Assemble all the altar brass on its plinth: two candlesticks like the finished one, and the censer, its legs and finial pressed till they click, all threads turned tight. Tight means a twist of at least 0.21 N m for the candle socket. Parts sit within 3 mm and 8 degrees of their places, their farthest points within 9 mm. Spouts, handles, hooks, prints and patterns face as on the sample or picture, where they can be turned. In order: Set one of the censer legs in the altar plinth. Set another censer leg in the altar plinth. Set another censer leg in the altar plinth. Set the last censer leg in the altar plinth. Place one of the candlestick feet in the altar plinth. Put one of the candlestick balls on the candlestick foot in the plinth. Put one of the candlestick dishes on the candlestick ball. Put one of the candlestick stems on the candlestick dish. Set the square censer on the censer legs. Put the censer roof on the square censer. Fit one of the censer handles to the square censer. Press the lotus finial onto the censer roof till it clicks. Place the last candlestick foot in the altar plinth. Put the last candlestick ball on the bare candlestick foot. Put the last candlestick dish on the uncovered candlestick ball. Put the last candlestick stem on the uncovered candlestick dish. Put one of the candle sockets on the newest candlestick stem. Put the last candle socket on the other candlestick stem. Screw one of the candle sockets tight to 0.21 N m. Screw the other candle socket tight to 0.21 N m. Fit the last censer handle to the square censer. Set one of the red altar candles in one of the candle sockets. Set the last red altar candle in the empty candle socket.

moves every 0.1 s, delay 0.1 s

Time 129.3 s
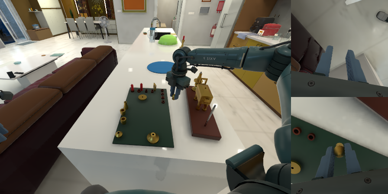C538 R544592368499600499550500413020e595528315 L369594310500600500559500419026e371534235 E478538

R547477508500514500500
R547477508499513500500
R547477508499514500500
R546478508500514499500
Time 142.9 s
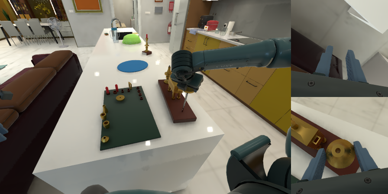C538 R553576360543575549575500434054e598519310 L369593310500600500559500419026e371533235 E478538

R499500500
R499502500
R499504499
R500504499
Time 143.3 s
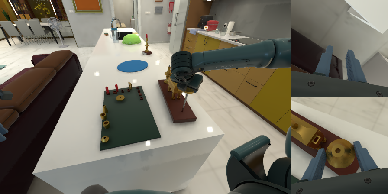C538 R553577360543575549575500434054e598519310 L369593310500600500559500419026e371533235 E478538

R500504500
R500504500
R500504500
R500504499
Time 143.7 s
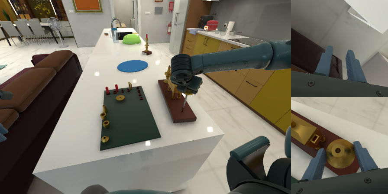C538 R553579360544575549575500434054e597520311 L369593310500600500559500419026e371533235 E478538

R500504499
R499504500
R499503500
R500503500
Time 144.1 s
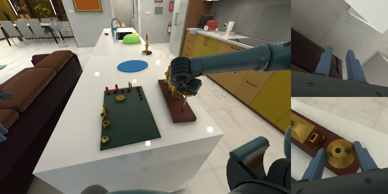C538 R553581360544575549575500434054e597521311 L369593310500600500559500419026e371533235 E478538

R500503499
hold
R500500500
hold
hold
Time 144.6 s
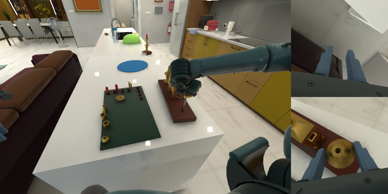C538 R553582360543575549575500434054e597521311 L369593310500600500559500419026e371533235 E478538

R500508499
R500518499
R500529500e497516507
R499537500e496523509
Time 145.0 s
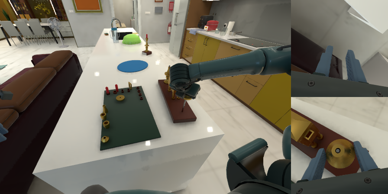C538 R553589360544575549575500434054e596525313 L369593310500600500559500419026e371533235 E478538

R500541499501500499500e496526509
R500539499e492520509
R500534500
R500529500
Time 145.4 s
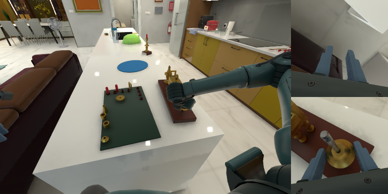C538 R553606360545574550575499434054e594534317 L369594310500600500559500419026e371534235 E478538

R500521499
R500512499500500500510
R500505500500500500509
hold
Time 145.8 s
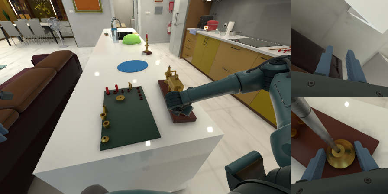C538 R553613360545574550575500434063e592536318 L369594310500600500559500419026e371534235 E478538

hold
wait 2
R496493495
R492486491
R489477488
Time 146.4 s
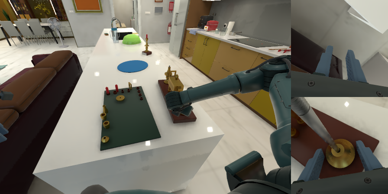C538 R551610359545574550575500434063e592535318 L369594310500600500559500419026e371534235 E478538

R488472487
R483477489499496501500
R477488490499491501500
R470497490498487501500
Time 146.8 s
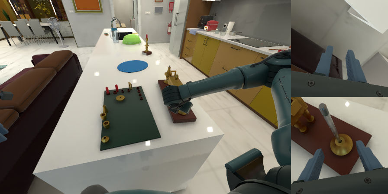C538 R546601354542575551577500437063e591532319 L369594310500600500559500419026e371534235 E478538

R463502488498484501481
R460504486497482501500
R460505486497482501500e478498510
R460504486497482502500e478497509
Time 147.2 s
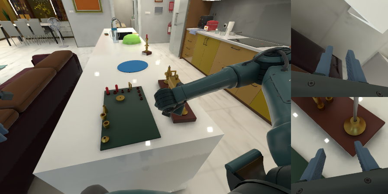C538 R530602349528577557590499457048e583532323 L369594310500600500559500419026e371534235 E478538

R460504486498482501500e479498509
R461504486498483501500e477500508
R461504486497483501500e478500507
R460504486497482501500e475499506
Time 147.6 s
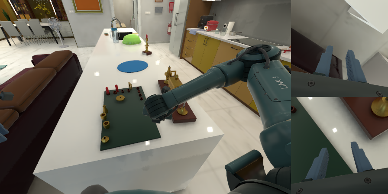C538 R514603344512579560598499481044e573531326 L369594310500600500559500419026e371534235 E478538

R460504485497482500500
R460504485497482500500
R460503485497483500500
R460504485497483500500
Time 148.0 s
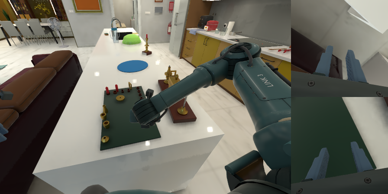C538 R496605338496582557600499507044e562532329 L369594310500600500559500419026e371533235 E478538

R461504484497482500500e474499502
R461504484498482500500e476498502
R461503484498482500500e476500501
R461504484497482499500e475502500
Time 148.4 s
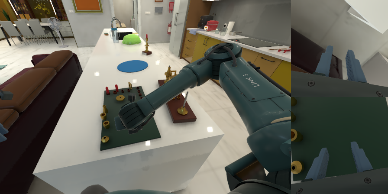C538 R480607331483584551595500532044e551532330 L369594310500600500559500419026e371534235 E478538

R462504484497483499500e475502499
R462504484498483499500e474502498
R463503484498483499500e475501497
R470502487498486499500
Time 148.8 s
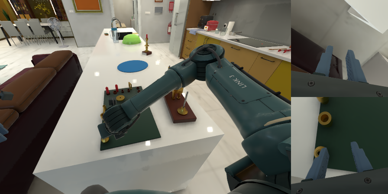C538 R463608325472586542583500555044e540533329 L369594310500600500559500419026e371534235 E478538

R479502491499490500500
R489501496499495500500
hold
hold
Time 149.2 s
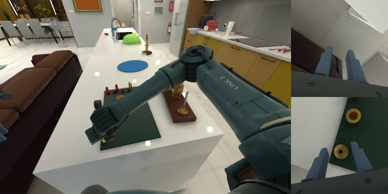C538 R455609322468587537576500565044e536533328 L369593310500600500559500419026e371533235 E478538

hold
hold
R501506500
R501512500
R500517500501499500500
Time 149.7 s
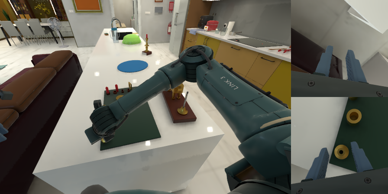C538 R456610322468587537576500565044e536535328 L369593310500600500559500419026e371533235 E478538

R500519500
R500516500
R500511500
hold
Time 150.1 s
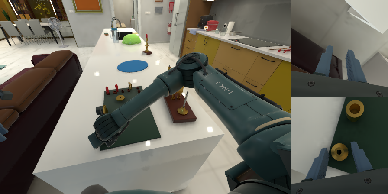C538 R456617322468587538575500566044e535539328 L369593310500600500559500419026e371533235 E478538

hold
R500500500
R500500500500500501460
R500500500500500500460
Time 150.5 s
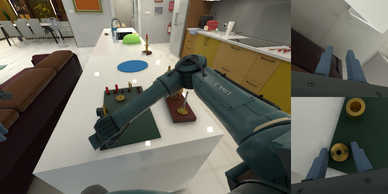C538 R456618322467587538575500566041e535539329 L369593310500600500559500419026e371533235 E478538

R500500500500500500460
hold
hold
hold
R500495500
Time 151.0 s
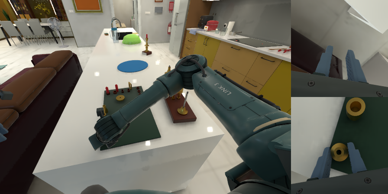C538 R456618322467587538575500566031e535540329 L369593310500600500559500419026e371533235 E478538

R500488500
R504482502500502500500e504486500
R511482504500505500500e510485501
R521482510500509500500e518487502
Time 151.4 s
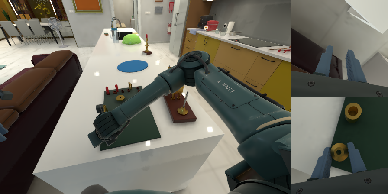C538 R458612323468587539578500563031e538535329 L369594310500600500559500419026e371533235 E478538

R533483515500514500500e525489502
R540481518500517500500e533486502
R543482518500518500500e533489500
R543482519500519500500e533487498
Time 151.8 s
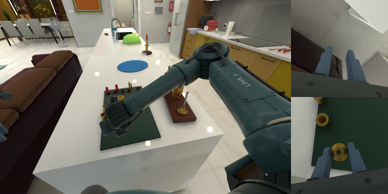C538 R473605329478587544590500544031e550530329 L369594310500600500559500419026e371533235 E478538

R544482519500519500500
R544482519500519499500
R543482518500519499500
R543481519500519500500
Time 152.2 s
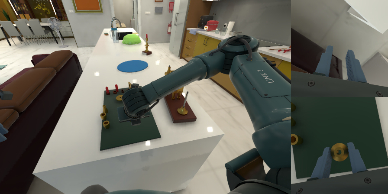C538 R492597337491587549598500518031e565526327 L369593310500600500559500419026e371533235 E478538

R544481518500518500500e535491489
R544482518500518500500e533492488
R543482518500519500500e531494487
R543482518500519500500e530496486
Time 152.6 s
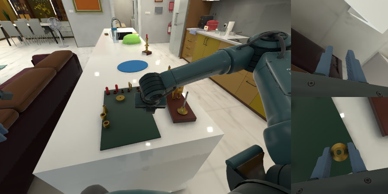C538 R510589344504587549600501491031e580523322 L369594310500600500559500419026e371534235 E478538

R543482517500519499500
R543481517500519499500
R543481517500518500500
R543482517500518500500
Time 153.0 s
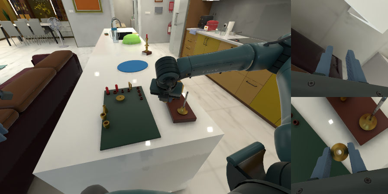C538 R528582351517587546593500464031e592523316 L369593310500600500559500419026e371533235 E478538

R543482517500519500500
R542482517500518499500e517499487
R541484516500518499500e515499488
R533491512501514499500e511501491
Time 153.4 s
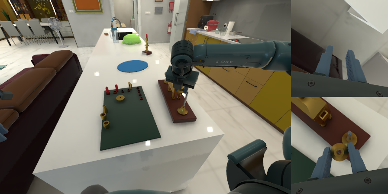C538 R546575358529588539581500441031e600524310 L369594310500600500559500419026e371533235 E478538

R521501508501509500500
R510506504500505500500
R503504502
hold
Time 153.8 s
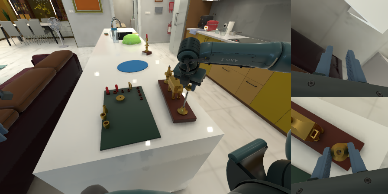C538 R552576360532588536575500434031e602525309 L369594310500600500559500419026e371533235 E478538

hold
hold
R500501499
R500503499501500499500
R500504500
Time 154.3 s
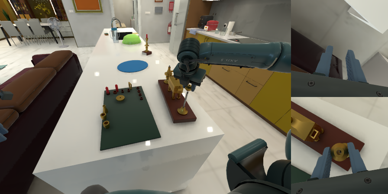C538 R552577360533587537575500434031e602525309 L369594310500600500559500419026e371533235 E478538

R499504500
R500504500
R500504499
R500504499
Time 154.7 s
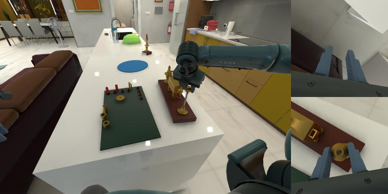C538 R552578360533587537575500434031e602526309 L369594310500600500559500419026e371533235 E478538

R500505500
R500505500
R500504500
R500504500
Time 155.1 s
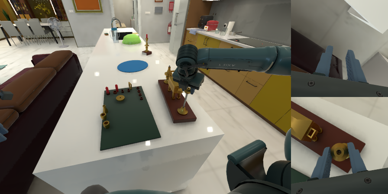C538 R552580360533587537575500434031e602526309 L369594310500600500559500419026e371533235 E478538

R500504500
R500504500
hold
hold
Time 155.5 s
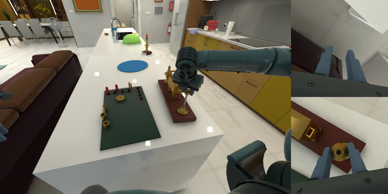C538 R552582360533587537575500434031e602527309 L369594310500600500559500419026e371533235 E478538

hold
R500508500
R500519500
R500531500
R500537500
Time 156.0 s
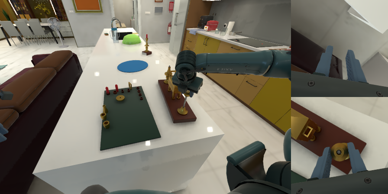C538 R552587360533587537575500434031e601529310 L369594310500600500559500419026e371533235 E478538

R500536500
R500531499e497507504
R500521499e497503503
R500513500500500500510e498501502
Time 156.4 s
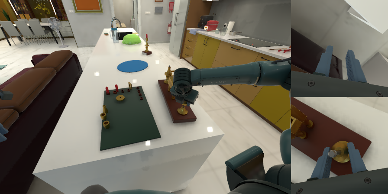C538 R553602360533587537575499434031e600533312 L369594310500600500559500419026e371533235 E478538

R500506500500500500509
hold
hold
hold
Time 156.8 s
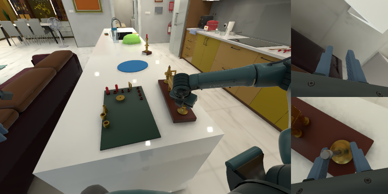C538 R553604360533587537575500434040e599533313 L369593310500600500559500419026e371533235 E478538

hold
R497492497
R493485493500499500500
R483482491500496500500
R473485491499492500500
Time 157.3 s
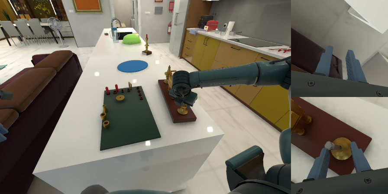C538 R549599358532587538576500435040e599531313 L369593310500600500559500419026e371533235 E478538

R463493494500487500500
R457502496500483500500
R455508498500481500500e473495516
R454509499499481500527
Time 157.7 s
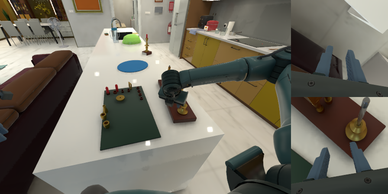C538 R530599356522587545590499457040e589529319 L369593310500600500559500419026e371534235 E478538

R452508503500481500500
R450509508500481501500
R449509515500481501500
R449508522500482500500e464502512
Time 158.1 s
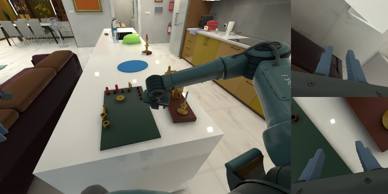C538 R512602360510587548598500480067e576530325 L369594310500600500559500419026e371533235 E478538

R450507528500484500500e463501510
R453506531500486500500
R454505533500487501500
R455505534500487501500
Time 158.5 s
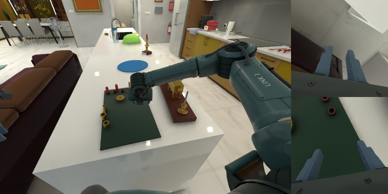C538 R491605372500587549600500502067e559532329 L369593310500600500559500419026e371533235 E478538

R455506534500487501500
R455506534500487500500
R455505534500487500500
R457505533500487501500
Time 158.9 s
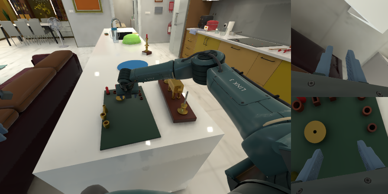C538 R472607387490588547598500521067e542539330 L369593310500600500559500419026e371533235 E478538

R465504527501490501500
R476503520501493500500
R487501511
hold
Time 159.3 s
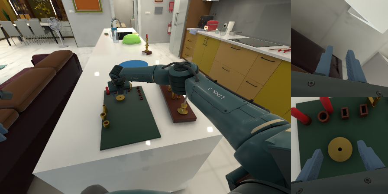C538 R461609395485587546595500532067e528545327 L370593310500600500559500419026e371533235 E478538

hold
hold
R501500501
hold
R501503501
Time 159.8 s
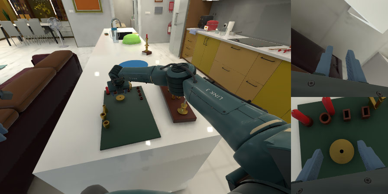C538 R461609396485587547595500532067e528545327 L369593310500600500559500419026e371533235 E478538

R501508501500500501500
R500514501
R500519501
R500519500
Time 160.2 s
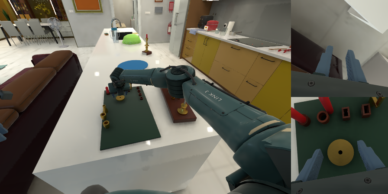C538 R461614396484587547595501531067e527548326 L369593310500600500559500419026e371533235 E478538

R500513500
R499507500
hold
hold
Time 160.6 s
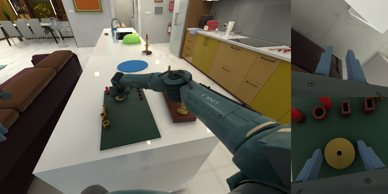C538 R461618396484587547595501532067e526550326 L369593310500600500559500419026e371533235 E478538

R501500500500500500460
R501500500500500500460
R500500500500500500460
R500500500500500500460
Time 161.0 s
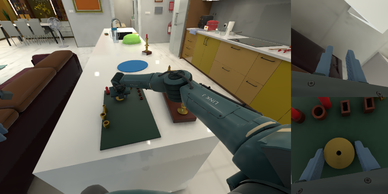C538 R461618396484587547595501532054e526550326 L369593310500600500559500419026e371533235 E478538

R500500500500500500490
R500500500500500500490
R500498500500500500490
R500491500
R502481499
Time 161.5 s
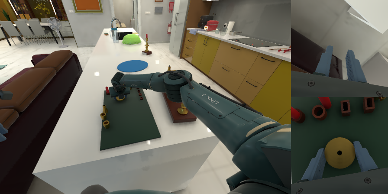C538 R461617396484587547595501532053e527549326 L369593310500600500559500419026e371533235 E478538

R510469496501503500500
R522462492500507500500e529468509 Le500499500
R536464488500512500500e540467508
R546471485500515500500e543470506
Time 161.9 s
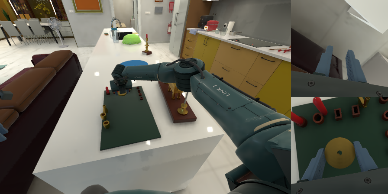C538 R470604393488587548597501523053e538539329 L370594310500600500559500419026e371533235 E478538

R551476482500517500500e546473502
R552476482500517500500e544477499
R552477481499517500500e542479496
R553477482499517500500
